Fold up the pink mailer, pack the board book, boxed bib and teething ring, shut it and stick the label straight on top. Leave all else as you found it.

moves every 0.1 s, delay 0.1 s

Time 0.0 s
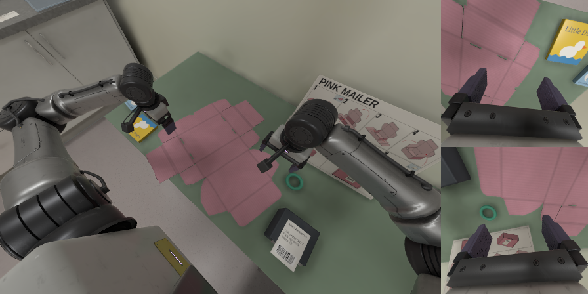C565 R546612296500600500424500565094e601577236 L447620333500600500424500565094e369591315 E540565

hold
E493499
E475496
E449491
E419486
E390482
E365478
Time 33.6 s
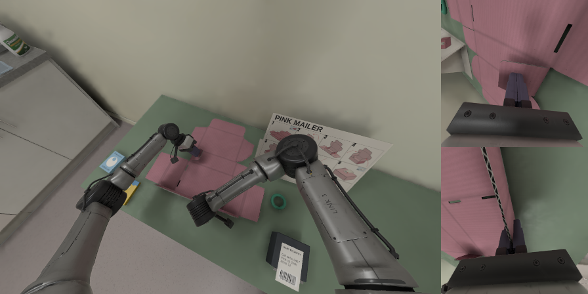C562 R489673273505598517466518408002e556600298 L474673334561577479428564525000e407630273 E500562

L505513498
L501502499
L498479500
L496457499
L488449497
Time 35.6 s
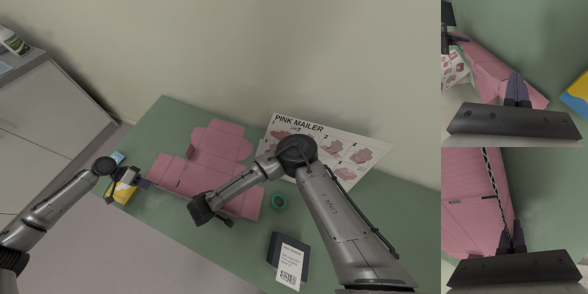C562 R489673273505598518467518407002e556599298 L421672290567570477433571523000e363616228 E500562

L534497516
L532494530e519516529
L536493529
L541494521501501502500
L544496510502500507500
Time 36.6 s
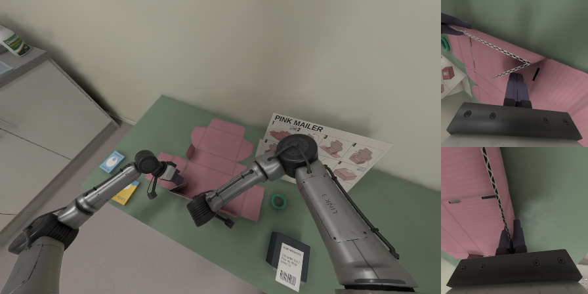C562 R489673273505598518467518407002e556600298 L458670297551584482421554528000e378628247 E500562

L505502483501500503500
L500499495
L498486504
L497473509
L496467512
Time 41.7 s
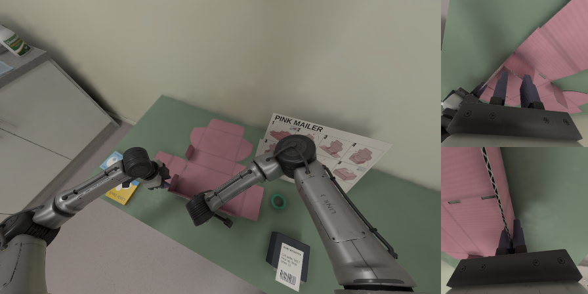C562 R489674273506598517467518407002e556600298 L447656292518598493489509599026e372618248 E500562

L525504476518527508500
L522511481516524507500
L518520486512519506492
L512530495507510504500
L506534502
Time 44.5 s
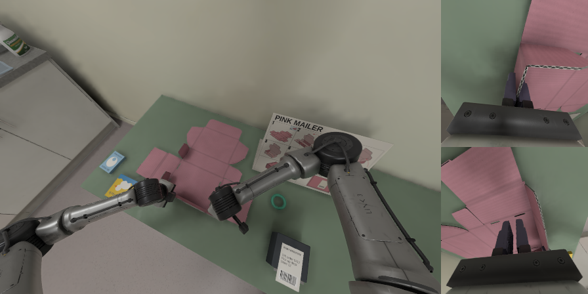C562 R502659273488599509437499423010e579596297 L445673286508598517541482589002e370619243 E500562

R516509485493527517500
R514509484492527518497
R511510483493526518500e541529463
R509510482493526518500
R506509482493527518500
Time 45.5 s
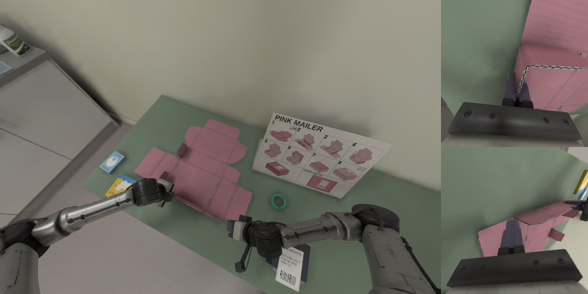C562 R509669254440577522423437513000e618630255 L445673286507598517541482589002e369618242 E500562

R486504484496516511500
R494502494
hold
R501500502
L500500500
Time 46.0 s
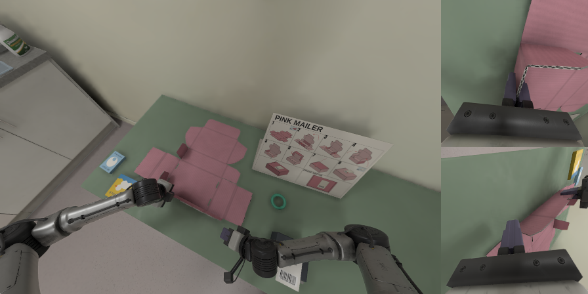C562 R504671248436571530436429530000e615641241 L445673286507598517541482589002e369618242 E500562

hold
R494503505
R484507514 L499500500498500499500
R482506525
R492500534e494491525
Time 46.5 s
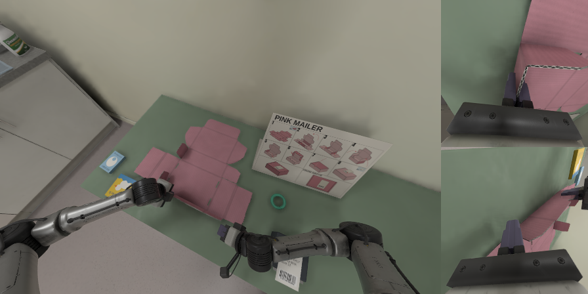C562 R500673252436571530436429530000e612642243 L444673286508598516541482590002e368618242 E500562

R501494539e501483528 L501500500
R501493541e500483528 L503500499499500499500
R491494540500499499500e490487530
R483495536499499497500e480490532 L500500499
R477496532497500494500
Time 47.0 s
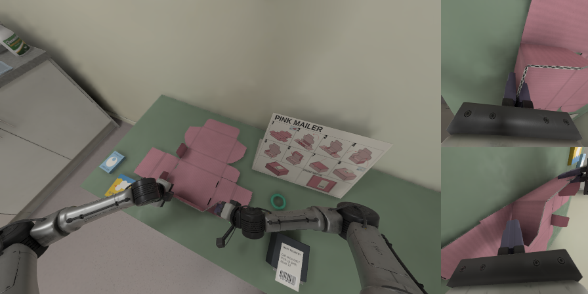C562 R497670272437572529435430529000e609636257 L444673286508598516540482590002e368618242 E500562

R472498527496501490500
R468499519495500488500
R465500508494500488500e449496530
R467502499495500490500
R472503491497500493500
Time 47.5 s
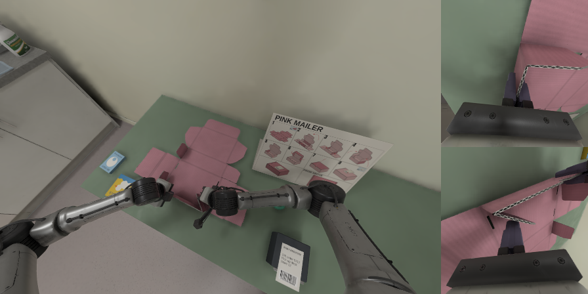C562 R481669282451584522423446535000e588633274 L444673286509598516541482590002e368618242 E500562

R481503490498500496500
hold
R502490501
R510471504e507486510
R518463512501500501500e517479513
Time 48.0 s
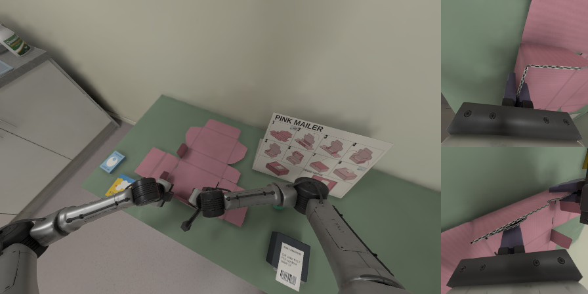C562 R475667280455587520421451536000e577634277 L444673286509598516541482590002e368618242 E500562

R525471521502500503500e529480508
R531485527502500504500e538484499
R535496531502500506500e544487492
R538504530502500506500e546488487
R540509527503500505500e545489483 L500499500499500498500
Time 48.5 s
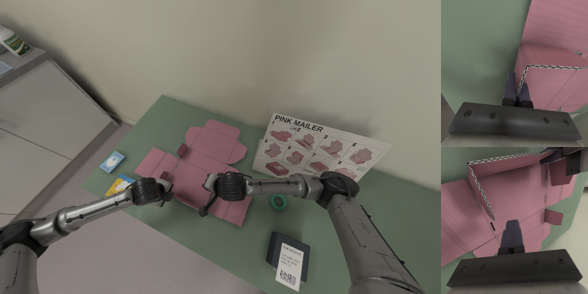C562 R490657293449583523424444535000e593624279 L444673286509598516541482590002e368617242 E500562

R542513521503500504500e543490479 L499499500498500497500
R544517516502500504500e541491477 L499499500498500496500
R545519511501500503500e539490476 L499499500498500496500
R546519509501500502500e535489476 L499498500497500497500
R544520508501500502500e531488477 L499499500498500498500
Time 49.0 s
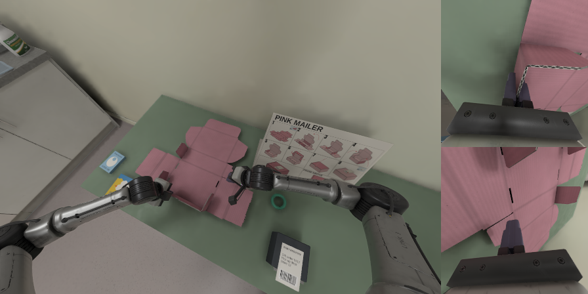C562 R513665302444578526428438532000e615619268 L444672286514598514540482590002e367616241 E500562

R542522507501500502500e527489479
R532524506e517495484 L500500500499500499500
R515527503500500501500e504504492
R495523505e491510502
R479512509e482512511
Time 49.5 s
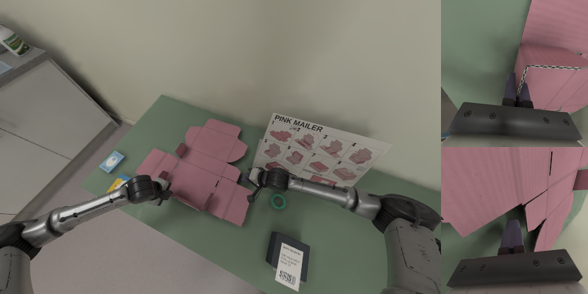C562 R529678305441577527430436532000e626616259 L444672287516598513540482590002e366615240 E500562

R473495513e480508516 L500501500500500501500
R473479513e483501518 L501503499501500503500
R472474512e482499520 L504504498501501504500
R468478514e477501522 L506504498501502504500
R464489516e470505522 L504503498501503502500
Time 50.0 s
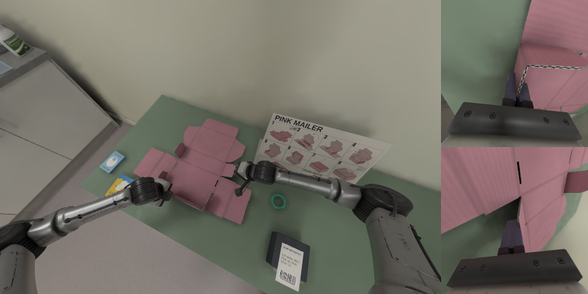C562 R515672311441577527430436531000e617618267 L444673286508598516539482590002e368617241 E500562

R461497517e466508521
R463506516e464509518 L500501499499502500500
R465510516e464510515
R472514514e469510510 L501501499
R482519508e478510504
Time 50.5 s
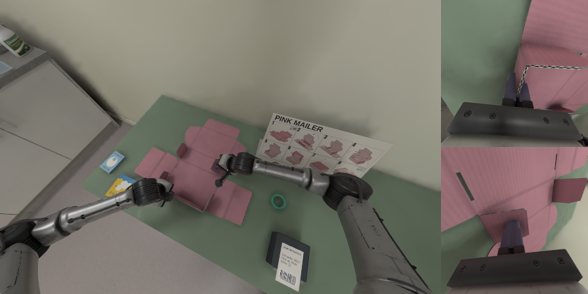C562 R496673320441577527430436531000e599622277 L444674286507598517540482590002e369618242 E500562

R492517503e488508500
R498509500e495504500
R501492499
R502471499
R503454499
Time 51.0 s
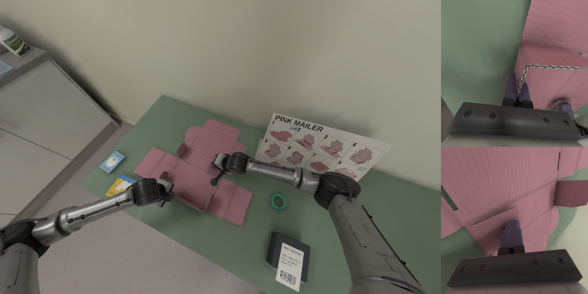C562 R493675322441577527430436531000e594625279 L444673286507598517540482590002e369618242 E500562

R503449499e511477510
R502462498e507481509
R501481499
hold
R500500500
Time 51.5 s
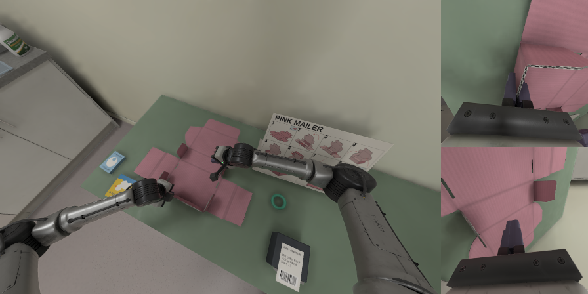C562 R493657321442577527430436531000e598616282 L444673286507598517541482590002e369618242 E500562

hold
hold
hold
hold
R511497495502487495540 L501501501495501502500
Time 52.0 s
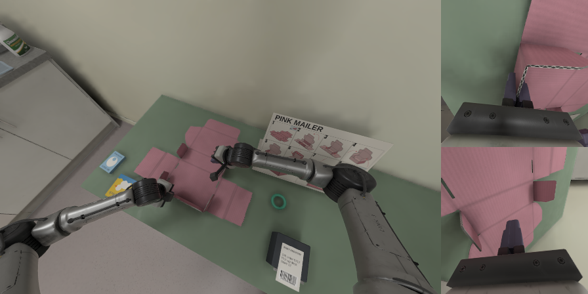C562 R493657321441577527430436532000e598616282 L444673286507598517541482589002e369618242 E500562

R520494491504474490540 L501501502490501504500
R522494493505468488540 L503501503488500505500
R516498494504467487540 L503501503489500505500
R510501494504468487540 L501501502493500503500
R507502495504468487540
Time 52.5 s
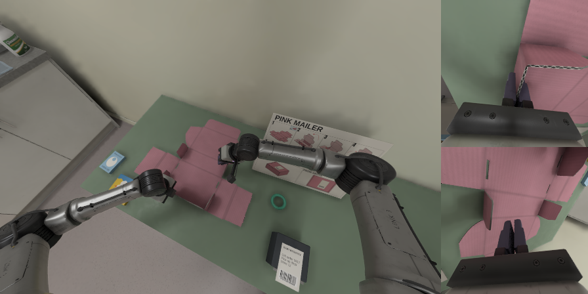C562 R502655318449586506414450489009e601605286 L445673287500600501542499591002e373620248 E500562

R507504496504468488540
R506504497504467488540
R506505497504468487540e482485512
R506504498505468487540e481485512
R506506499505469488538e482488510
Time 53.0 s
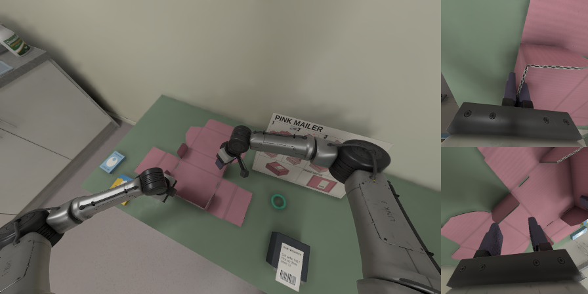C562 R505658316472595489427472437054e594598292 L445673288500600501542499591002e373620249 E500562

R505508499504471489500
R504509499503476491500
R503514498502482493500
R501525498502490496500
R499532495
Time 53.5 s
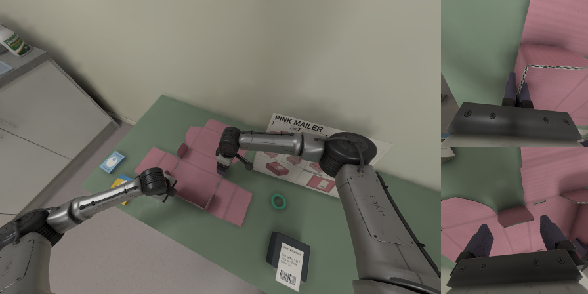C562 R507663315494599487458486410088e585594296 L445673288500600501542499591002e373620249 E500562

R496518490
R493497486
R493485485
R493483484e500490503
R492485482500500500500e497489504
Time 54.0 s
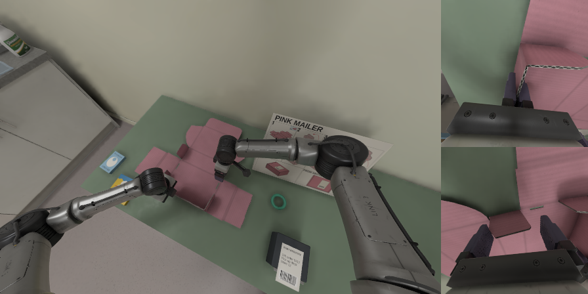C562 R505666310494599489459487410088e583598296 L445673287500600500543500590002e373620249 E500562

R491487479500500499500e496493503
R490492476500500499500e495498502
R488495474500500500500 L501501500
R488500472500500500500
R488504471500500500500
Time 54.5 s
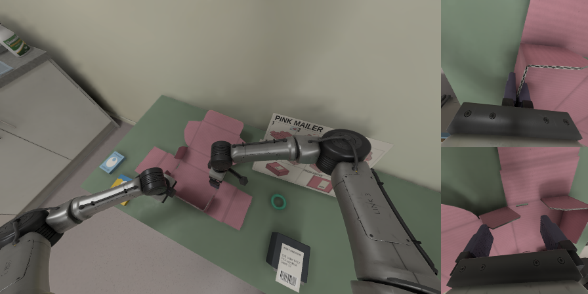C562 R500659301497600493459492409089e581593297 L445673287500600500544501590002e373620249 E500562

R489509471
R489513472499500501500
R490517474499500500500
R492521477499500500500
R496522485500500500500
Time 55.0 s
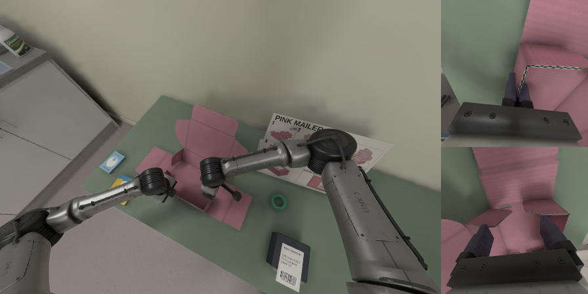C562 R494659289500600499458499409088e575594299 L445673287500600500544500590002e373620249 E500562

R500522492500500500500
R503520497
hold
hold
hold
R504517500495500503492
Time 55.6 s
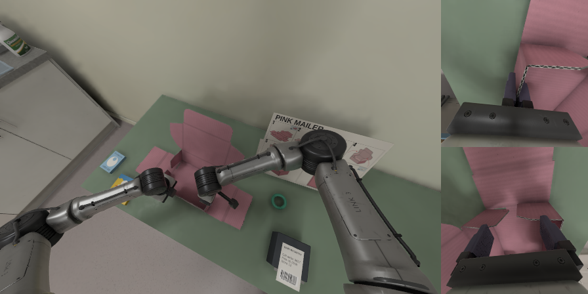C562 R493661286502600505459505409087e570595299 L445673287500600501544499590002e373620249 E500562

R503517498
R502517497
R501516498
R501515498
R500512498
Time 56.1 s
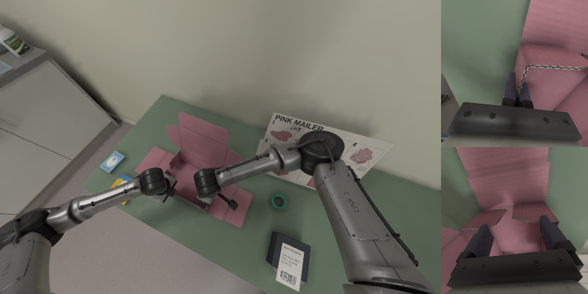C562 R492662285502600504460505409087e569596299 L445673287500600501543499590002e373620249 E500562

R501511499497501501492
R502510500499501501492
R502509501500501501492
R503509502500501500492
R503508503501501499492
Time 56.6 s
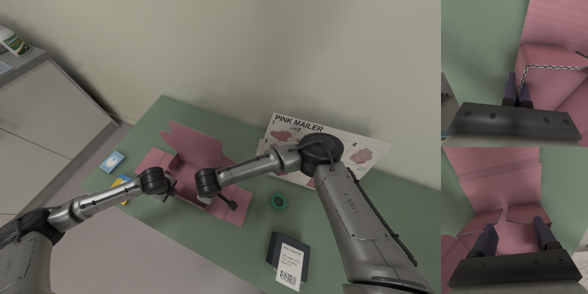C562 R492663283499600500459499409067e570598298 L445673287499600499541501591002e374620250 E500562

R503508504502501499492
R503508504502501499494
hold
hold
hold
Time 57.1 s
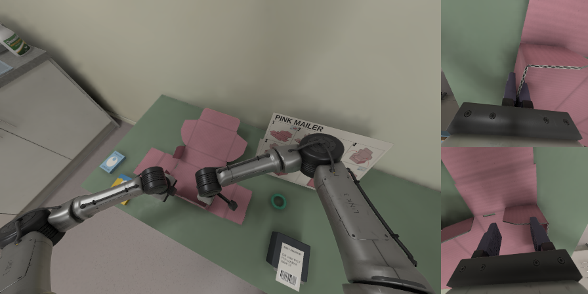C562 R491663283499600498459497409055e570598298 L445673287499600499540501592002e374620250 E500562

hold
R505486508503500498533e502485504
R508468514502500499500e508473506
R513471528499500501500
R519488542496500502500
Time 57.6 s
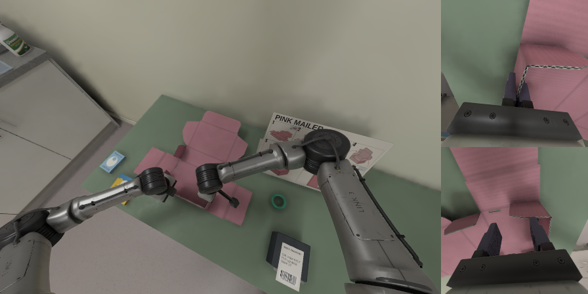C562 R493657286499600499459498409056e572593299 L445673287500600501541499591002e373620249 E500562

R523496550495499502500
R522499549494499502500
R518507541495499502500
R514518530496499502500
R507530514
